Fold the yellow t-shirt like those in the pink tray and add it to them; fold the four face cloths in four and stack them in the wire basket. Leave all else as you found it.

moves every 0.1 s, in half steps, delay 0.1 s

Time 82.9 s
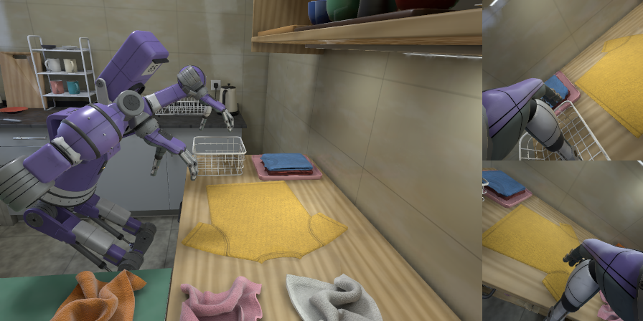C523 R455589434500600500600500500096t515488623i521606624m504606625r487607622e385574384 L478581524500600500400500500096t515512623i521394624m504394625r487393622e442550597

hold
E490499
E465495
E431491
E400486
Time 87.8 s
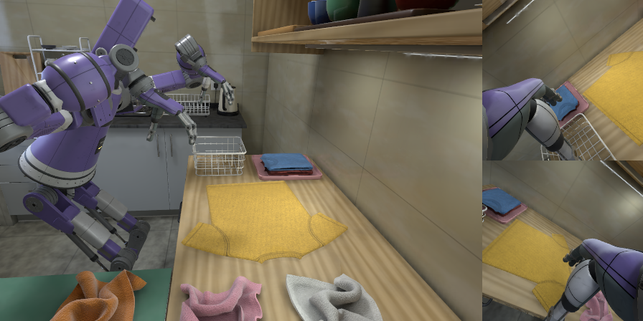C523 R454561434501600500600499500096t515488623i521606624m504606625r487607622e380543384 L477552524501600500400501500096t515512623i521394624m504394625r487393622e444538592

R500454500e489438503 L500454500e498468493
R500458500e491442503 L500456500e498470493
R500458500e491442503 L500460500e499474491
R500464500e489442503 L501464498e499476491
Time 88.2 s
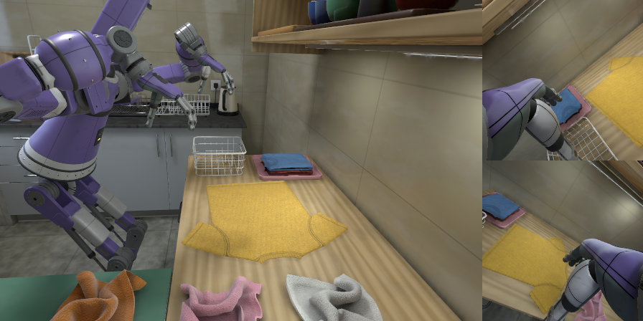C523 R454552434501600500600499500096t515488623i521606624m504606625r487607622e378530385 L477542524501600500400501500096t515512623i521394624m504394625r487393622e443531590

R502472501e489444501 L503474499e495480494
R502486501499500502500e493462502 L502488501e498498493
Re497482501 L502498501499500502500e504512493
R500502500
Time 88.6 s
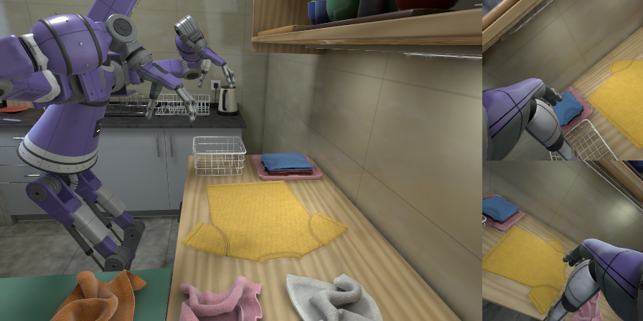C523 R455547434500600500600500500096t515488623i521606624m504606625r487607622e376518385 L477538524500600500400500500096t515512623i521394624m504394625r487393622e443527589

hold
hold
hold
E496503
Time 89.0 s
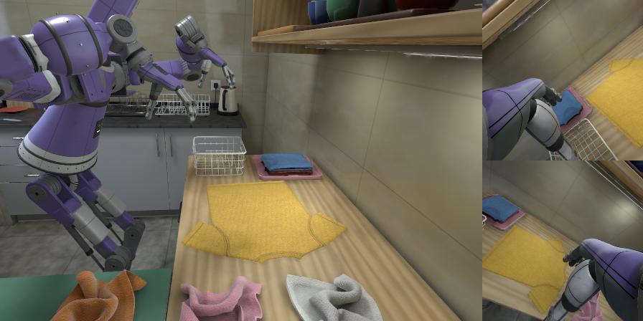C523 R455547434500600500600500500096t515488623i521606624m504606625r487607622e376518385 L478538524500600500400500500096t515512623i521394624m504394625r487393622e444529588

E477518
E446543
E412570
E386591
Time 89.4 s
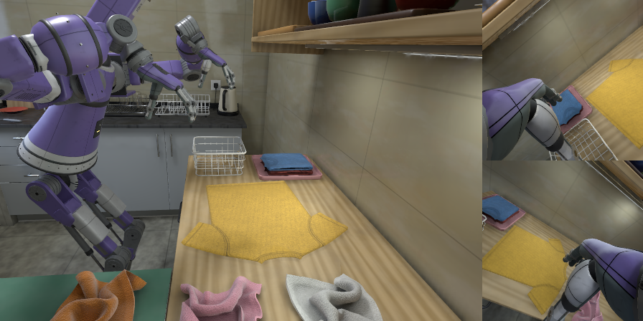C523 R455547434500600500600500500096t515488623i521606624m504606625r487607622e376518385 L478538524500600500400500500096t515512623i521394624m504394625r487393622e444529588

E377598
E385591
E412570
hold
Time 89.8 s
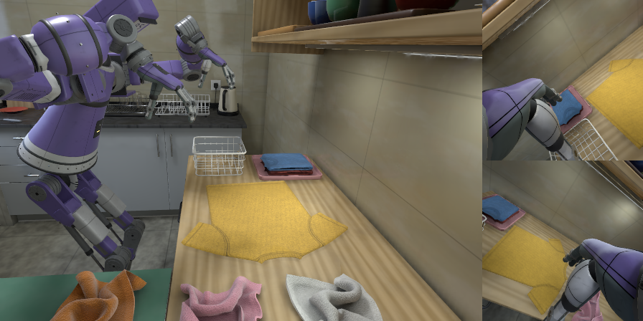C523 R455547434500600500600500500096t515488623i521606624m504606625r487607622e376518385 L478538524500600500400500500096t515512623i521394624m504394625r487393622e444529588

hold
hold
hold
hold
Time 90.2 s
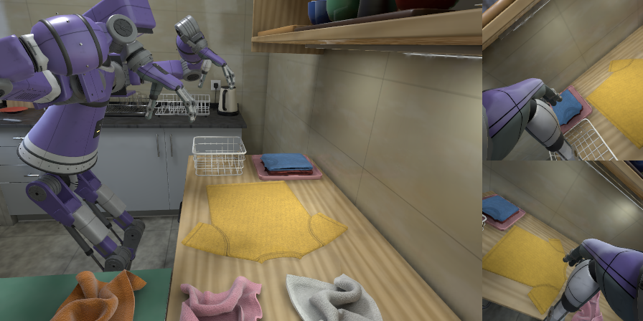C523 R455547434500600500600500500096t515488623i521606624m504606625r487607622e376518385 L478538524500600500400500500096t515512623i521394624m504394625r487393622e444529588

hold
hold
E503496
E520477
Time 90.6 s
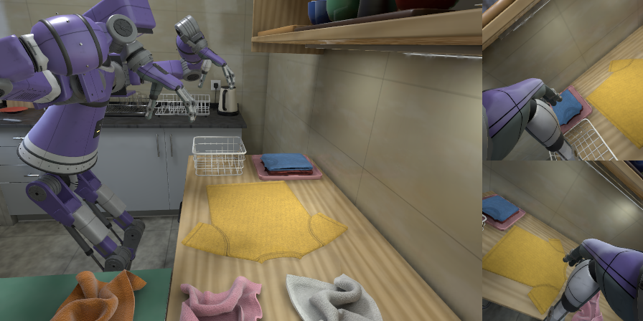C523 R455547434500600500600500500096t515488623i521606624m504606625r487607622e376518385 L478538524500600500400500500096t515512623i521394624m504394625r487393622e444529588

E543450
E562428
E564426
E546446
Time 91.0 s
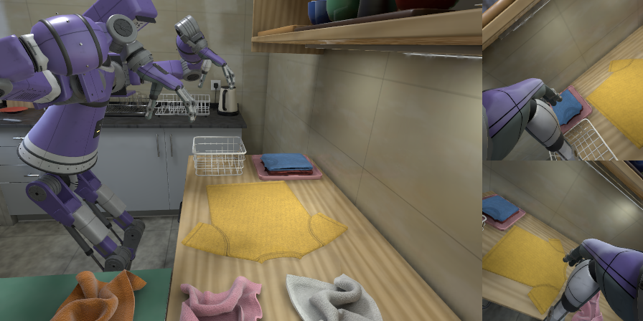C523 R455547434500600500600500500096t515488623i521606624m504606625r487607622e376518385 L478538524500600500400500500096t515512623i521394624m504394625r487393622e444529588

hold
hold
hold
hold
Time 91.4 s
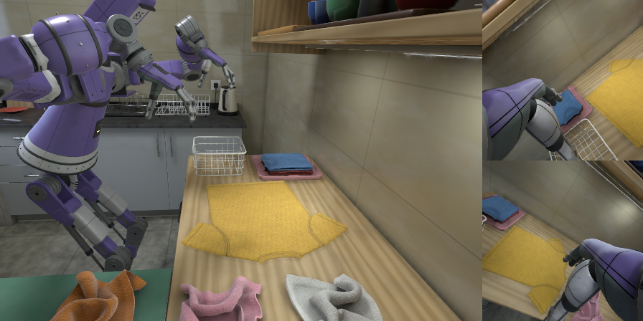C523 R455547434500600500600500500096t515488623i521606624m504606625r487607622e376518385 L478538524500600500400500500096t515512623i521394624m504394625r487393622e444528588

hold
hold
hold
B501498501
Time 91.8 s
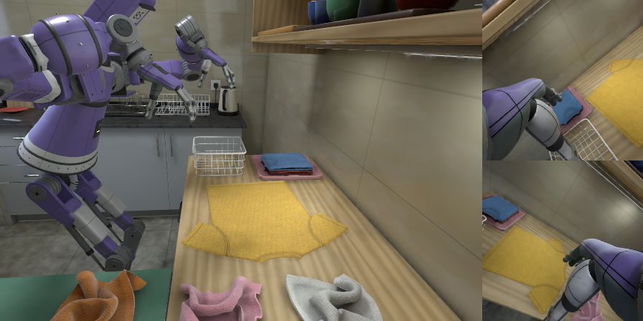C523 R455547434500600500600500500096t515488623i521606624m504606625r487607622e376518385 L478538524500600500400500500096t515512623i521394624m504394625r487393622e444528588

B502493503
B504487505
B506481508
B508476510
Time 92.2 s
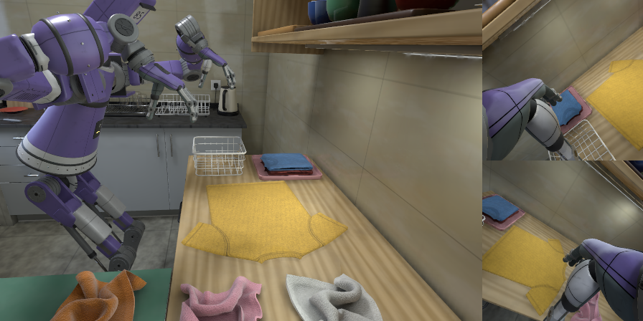C523 R456547432500600500600500501096t515488623i521606624m504606625r487607622e378518383 L478538522500600500400500499096t515512623i521394624m504394625r487393622e444528586

B509473511
B510469512
B511467514
B512465515
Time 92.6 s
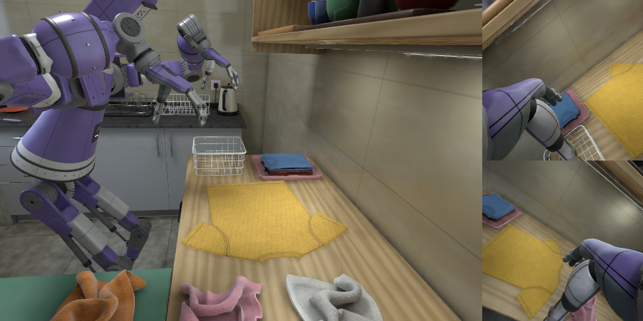C523 R464547422500600500600500505096t515488623i521606624m504606625r487607622e388518369 L483538512500600500400500495096t515512623i521394624m504394625r487393622e446529575

B512464515
B512463515
B511464515
B511466514
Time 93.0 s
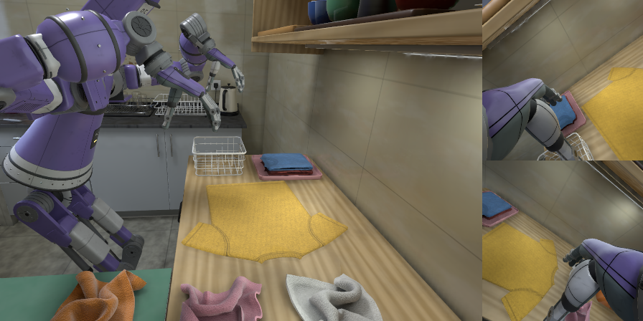C523 R473547413500600500600500509096t515488623i521606624m504606625r487607622e397518358 L487538503500600500400500491096t515512623i521394624m504394625r487393622e447529566

B510469513
B509472512
B508476510
B507480508
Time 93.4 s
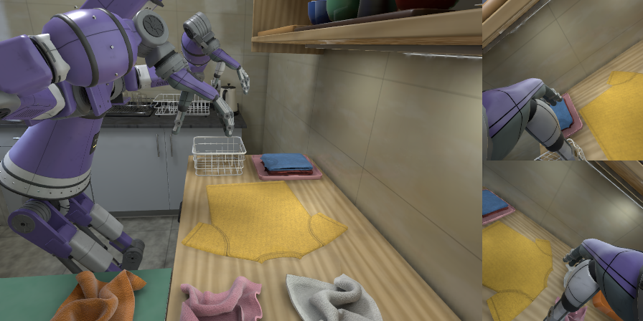C523 R480547404500600500599500513096t515488623i521606624m504606625r487607622e407518346 L492538496500600500401500487096t515512623i521394624m504394625r487393622e449528556

B505485506
B503491504
hold
hold
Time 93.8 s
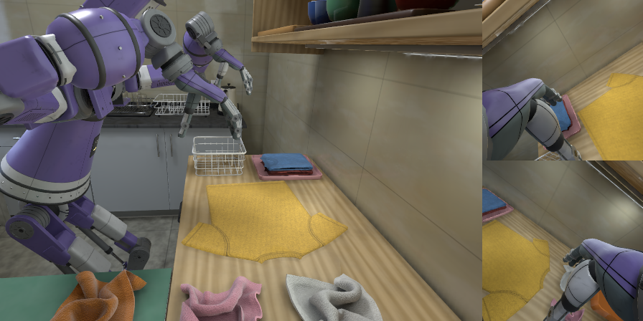C523 R484547400500600500599500515096t515488623i521606624m504606625r487607622e413518341 L494538492500600500401500485096t515512623i521394624m504394625r487393622e451528551

hold
hold
hold
hold
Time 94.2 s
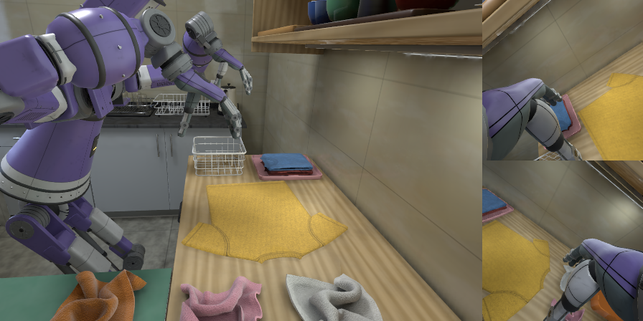C523 R484547401500600500599500515096t515488623i521606624m504606625r487607622e413518341 L494538492500600500401500485096t515512623i521394624m504394625r487393622e451528551

R500502500
R502504498500502500500
R504508496502502500500
R504514492502504502500e498508498
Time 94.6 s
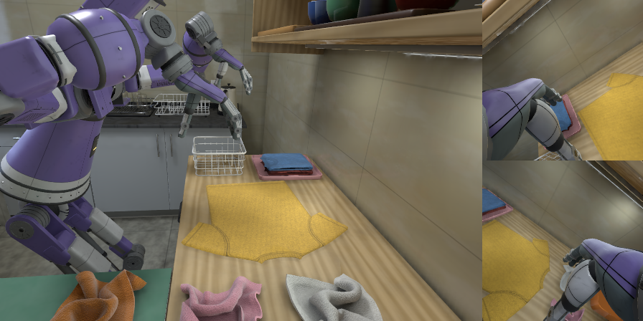C523 R484548400500600500599500514096t515488623i521606624m504606625r487607622e413520341 L494538492500600500401500485096t515512623i521394624m504394625r487393622e451528551

R506520490502506502500e496506498
R508524490504506500500e494514496
R508530492504506502500e498522494
R510534492504506502500e500522496
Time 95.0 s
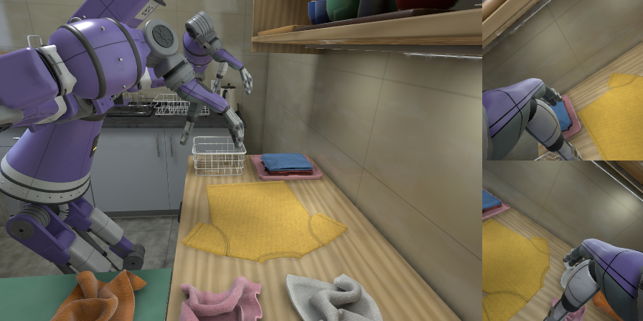C523 R485552399499600503599500510096t515488623i521606624m504606625r487607622e412521340 L494538492500600500401500485096t515512623i521394624m504394625r487393622e451528551

R510540494504506502500e500524496
R510542496506506502500e504530498
R510546500506506504500e506526498
R510550504504504504500e512526500
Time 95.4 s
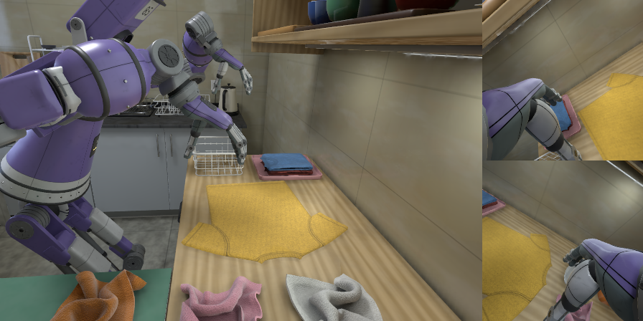C523 R488561398497600507600502506096t515488623i521606624m504606625r487607622e413527339 L494538492500600500401500485096t515512623i521394624m504394625r487393622e451528551

R510552508504504502500e514528498
R510552514504502502500e516528502
R508552520502500502500e520530502
R506554524502498504500e524528504
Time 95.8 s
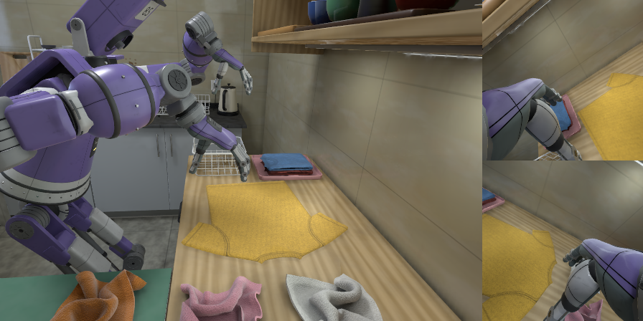C523 R490571400495599510600504504096t515488623i521606624m504606625r487607622e415533339 L494538492500600500401500485096t515512623i521394624m504394625r487393622e451529551

R506554528500496504500e524522506 Le500500502
R506550528500496502500e526514506
R502548528498494502500e526512508
R500546530496492502500e526514508
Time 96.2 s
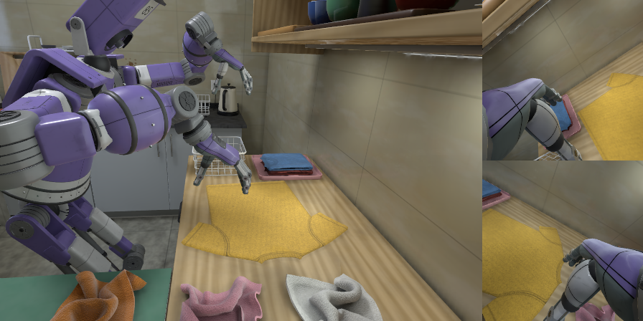C523 R491584407493599509599507507096t515488623i521606624m504606625r487607622e422538341 L494538492500600500401500485096t515512623i521394624m504394625r487393622e451529551

R500542528496494500500e526510510
R498540526496494500500e524502508
R496536524496492500500e524498510
R496530520494492500500e522502510
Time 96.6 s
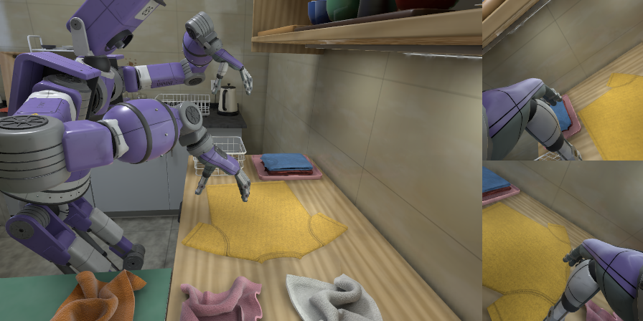C523 R491592412492600506599507512096t515488623i521606624m504606625r487607622e427539343 L494538492500600500401500485096t515512623i521394624m504394625r487393622e451529551

R496530518494492500500e520498508
R496528512494494500500e518494508
R498520510496494500500e514496506
R496516508496496500500e512498506
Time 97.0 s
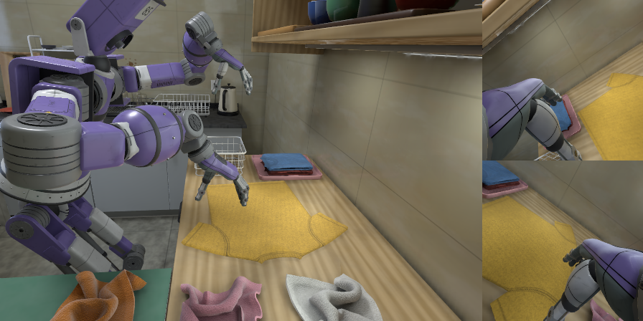C523 R490598415492600501598508517096t515488623i521606624m504606625r487607622e431539345 L494538492500600500401500485096t515512623i521394624m504394625r487393622e451529551

R496512504496496500500e508496504
R498510504e508498506
R500506502498498500500e506498504
hold
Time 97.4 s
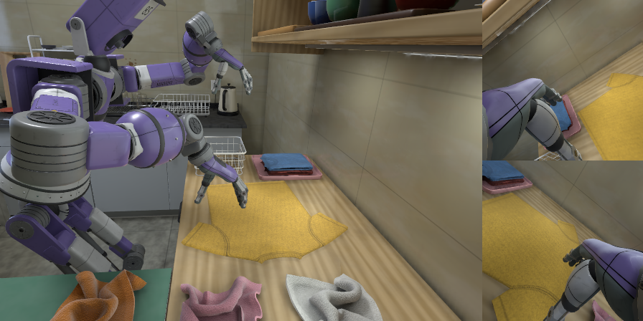C523 R490600416492600499598508519096t515488623i521606624m504606625r487607622e433538346 L494538492500600500401500485096t515512623i521394624m504394625r487393622e451528551

R500500500
hold
hold
R498504500t500504501i500497501m500496500r500496500 L496512500t500497501i500503501m500504500r500504500e494498510
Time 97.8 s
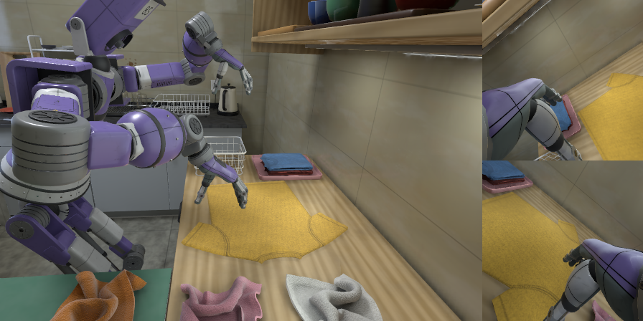C523 R490600416492600498598508519096t515488623i521606624m504606625r487607622e433538346 L494538492500600500401500485096t515512623i521394624m504394625r487393622e451528551

R494508498t500509501i500491501m500491500r500491500 L492526500t500491501i500509501m500510500r500510500e488494518
R490512498500500498500t500511501i500489501m500488500r500488500 L486542500t500488501i500511501m500512500r500512500e482492526
R488516498t500513500i500488500m500488500r500488500 L482552498500498500500t500488500i500512500m500512500r500512500e480490528
R486520498t500512500i500489500m500488500r500488500 L480566498t500489500i500511500m500512500r500512500e478492530
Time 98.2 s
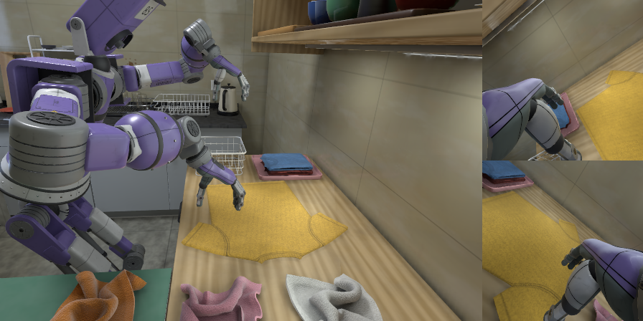C523 R488602416493600498598507519082t515498624i521595626m504596625r488596622e432539346 L492545492500600500401500485082t515501625i521405626m504405625r488405622e449527554

R484524496502500498500t500512500i500489500m500488500r500488500 L478578498t500488500i500511500m500512500r500512500e480500526
R482526496t500513500i500489500m500488500r500488500 L476586500500498500500t500487500i500511500m500512500r500512500e486520522
R480526496500500498500t500512500i500489500m500488500r500488500 L476588498t500488500i500511500m500512500r500512500e492536514
R480524496500500498500t500510500i500489500m500489500r500493500 L476590498500498500500t500490500i500511500m500510500r500506500
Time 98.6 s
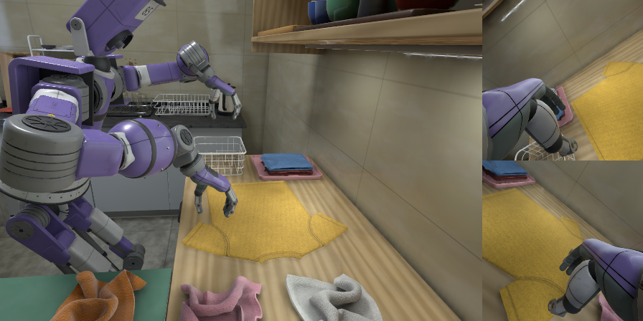C523 R485607415494600499598506519051t515514624i521580626m504580625r488580622e430540345 L487561492500600500401500484052t515486624i521420626m504420625r488420622e445528560

R480524498500500498500t500508499i500495499m500497499r500495500 L478590498t500498500i500505500m500505500r500505500
R478526496500500498500t500499500i500498500m500499500 L480590500500498500500t500498500i500504500m500503500r500504500
R478526496t500499500i500499500m500499500r500497500 L480592498i500503500r500503500
R480526496502500498500t501513497i500491498m500494499 L482592498500498500500t501487497i500509498m500504499e494546502
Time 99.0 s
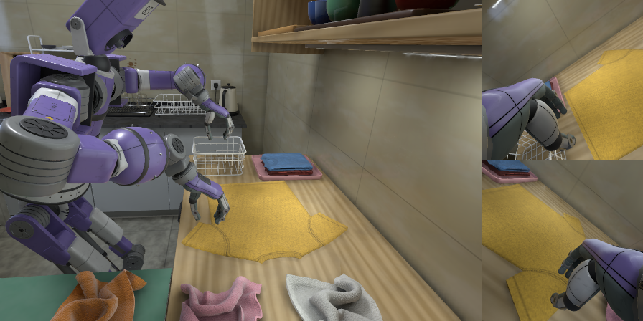C523 R480612414496600499598504519038t515521624i521573625m504574625r488573622e428541344 L482581492500600500402500482038t515481625i521428626m504428625r488427622e444539561

R480524496t500501500i500499500m500498500r500499500 L482590498t500499500i500501500m500501500e492546502
R478524496500500498500t500508499i500495500m500498500 L484588498500498500500t500501500i500497500m500499500e492548498
R478524496500500496500t499494501i500504501m500502501 L484592498t499504501e490550498
R478524496t500496501 L488590498e488548496
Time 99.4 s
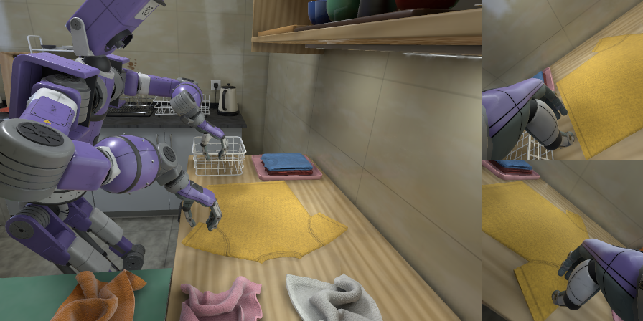C523 R476618413497600500598503519027t515527623i521568625m504570625r488572622e425542343 L479600491500600500402500481033t515477624i521430625m504429625r488428622e442549562

R480522496500500498500 L488586498e484554496
R482518496500500498500i500501500 L490574498e484550496
R484518496500500498500 L492562500
R488512498 L496548498
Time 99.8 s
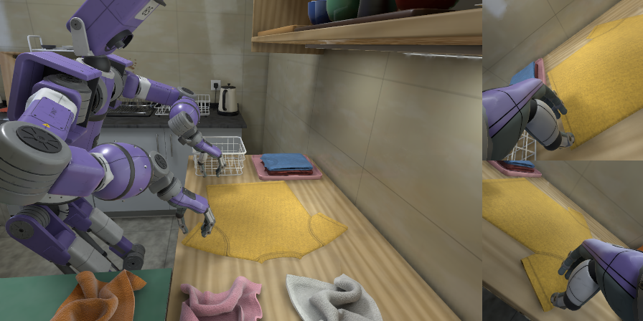C523 R472622413499600500598501519034t515522624i521572625m504572625r488572622e424543342 L476618491500600500402500481035t515478624i521428625m504428625r488428622e439560561

R492510498 L498536500
L498518500
hold
L500500500
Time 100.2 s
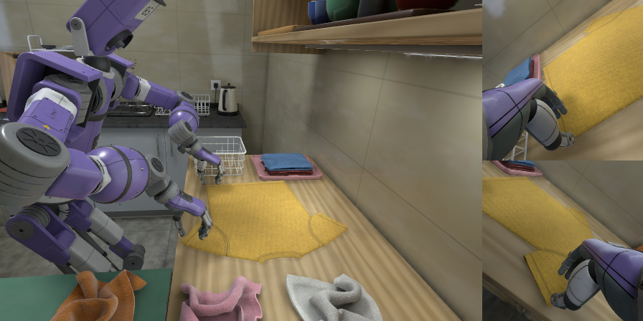C523 R470624412500600500598500519034t515522624i521571625m504572625r488572622e423544342 L476624491500600500402500481035t515478624i521428625m504428625r488428622e437564560

R500500500
hold
R500504500 L500504500
R500510500 L502508500
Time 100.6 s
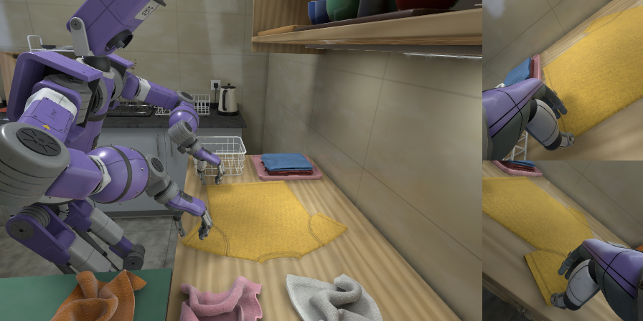C523 R470624412500600500598500519034t515522624i521571625m504572625r488572622e423544342 L476624491500600500402500481035t515478624i521428625m504428625r488428622e437565560

R500514502 L502514500
R500516502 L502516500
R500516502 L500516500
R502516502 L502516500
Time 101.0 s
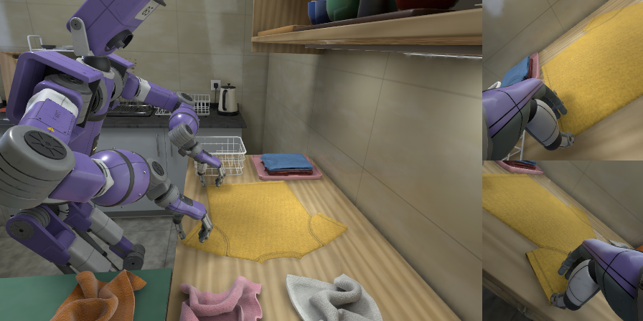C523 R470627413500600500598500519034t515522624i521571625m504572625r488572622e424545343 L476627491500600500402500481035t515478624i521428625m504428625r488428622e437566560

R502514502 L502516500
R500510502 L502512500
R500506500
hold
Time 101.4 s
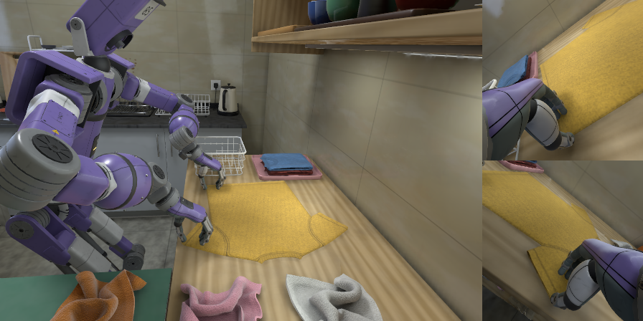C523 R471629413500600500598500519034t515522624i521571625m504572625r488572622e426546344 L477629491501600500402501481034t515478624i521429625m504429625r488428622e437567559

hold
R502504500t500505500i500496500m500495500r500495500 L502502500t500495500i500504500m500504500r500505500
R504504500 L504502500
R506504500t500505500i500495500m500495500r500495500 L506502502t500495500m500504500r500505500
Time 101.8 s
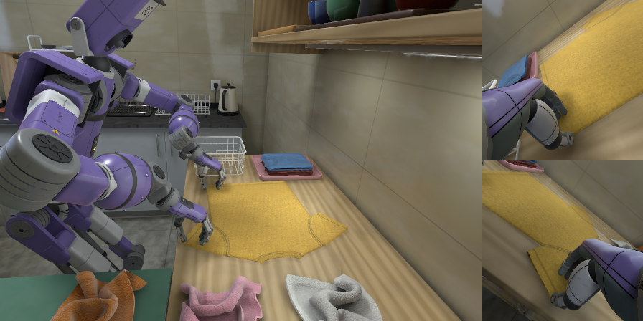C523 R471629413500600500598500519029t515525625i521569625m504568625r488568622e426547344 L477629491501600500402501481028t515474624i521431625m504431625r488432622e437567559

R506504500t500505500i500495500m500495500r500495500 Lt500496500i500504500m500504500r500505500
R506504500t500505500i500495500m500495500r500495500 L504502502t500496500m500504500r500505500
R504504500t500505500i500495500m500495500r500495500 L506502500t500496500i500504500m500504500r500505500e504494500
R504504500t500505500i500495500m500495500r500495500 L506504500t500496500i500504500m500504500r500505500e504494498
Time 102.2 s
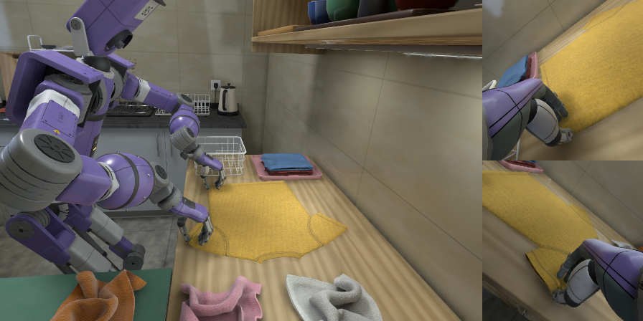C523 R472629413500600500598500519020t515529625i521564625m504563625r488563622e426547344 L478629491501600500402501481020t515470624i521435625m504435625r488437622e437567559

R506504500t500506500i500495500m500495500r500495500 L504502502t500496500i500503500m500504500r500505500e502496500
R506504500t500506500i500495500m500495500r500495500 L504502502t500496500i500503500m500504500r500505500
R504504500t500506500i500495500m500495500r500494500 L504502500t500496500i500504500m500504500r500505500
R504504500t500507500i500495500m500495500r500494500 L504502500t500496500m500504500r500505500
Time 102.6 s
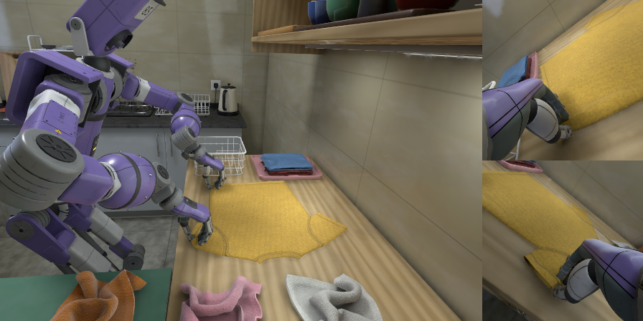C523 R473629413500600500598500519008t515534625i521558626m504557626r488557622e427547344 L479629491501600500402501481011t515466624i521439625m504440625r488443622e437566559

R504504500t500507500i500494500m500494500r500494500 L506502502t500496500i500504500m500504500r500506500
R504506500t501507500i500494500m500494500r500494500 Lt500496500i500504500m500504500r500506500
R502506500t501509499i500493499m500494500r500495500 Lt500495500m500504501r500506500
Rt501506498i500497499m500498499 Lt500495500i500504501m500504501
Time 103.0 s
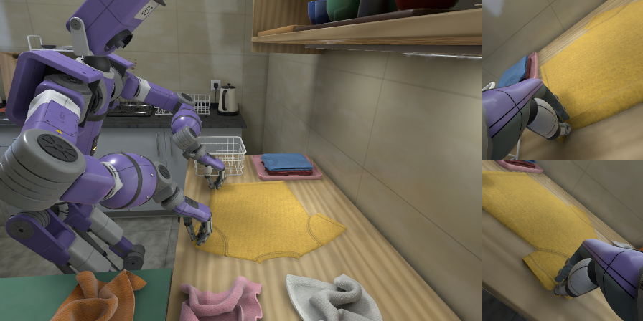C523 R474629414500600500598500519000t514537626i521553626m504552626r487549622e427547344 L480629491500600500402501481003t515462625i521444625m504445625r488450622e437566559

Rt502523491i499488495m501493496 L500504500t500493499i500504500m500505500
Rt505538483i498480491m501489494 Lt500492499i500506499m500506499
Rt507548473i497475486m501486492 Lt500496498i500507498m500502499
Ri497475487 Lt500496498
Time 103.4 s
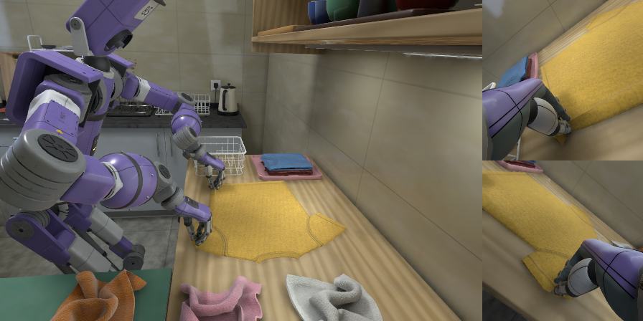C523 R474629414500600500598500519000t514538626i521551626m504550626r488547622e428547344 L480629491501600500402501481000t515462626i521446626m504448626r488453622e437566559

Lt501486496m500504498
Rt507546474 Lt503470488i499514494m501509496
R500500498 L500502500500500502500t505457477i498522488m501513493
R500490500 L500496500498500504500t505454474i497524487m501514493
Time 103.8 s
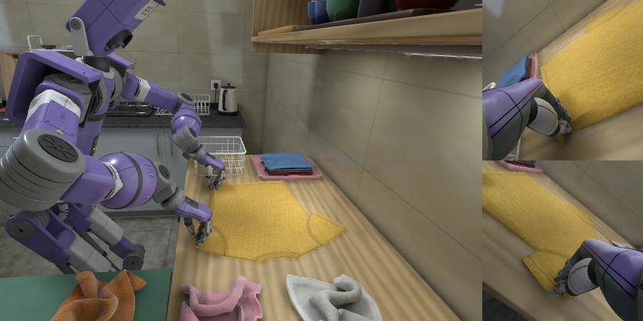C523 R474629414500600500598500519000t515540626i521552626m504551626r488547622e428547344 L480629491500600500402501481000t516462626i523448626m504448626r488453622e437566559

R502480500500500502500 L502492500498500506500t505455474
R506472500500500504500 L504488502
R510464502500500504500 L504486502500500506500m501512493
R512460502500500506500 L506484502498500508500
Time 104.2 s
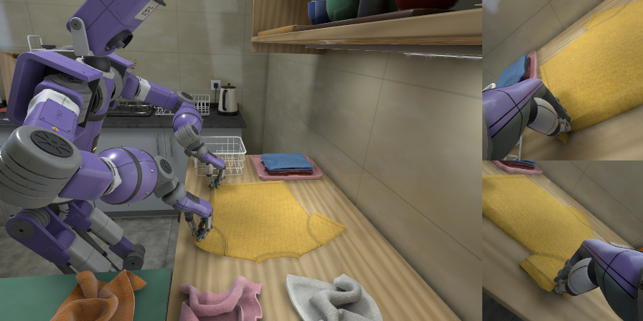C523 R475623414497600500598503519000t515540626i521552626m504550626r488547622e426545344 L480627492496600499402496481000t516460625i521446626m505450625r488453622e438564560

R518454504498500506500 L510484502498500510500
R526452506498500506500 L512482502498498510500
R536452508498500508500 L514482502498500512500
R544450508498500508500e530482512 L518482504498500512500
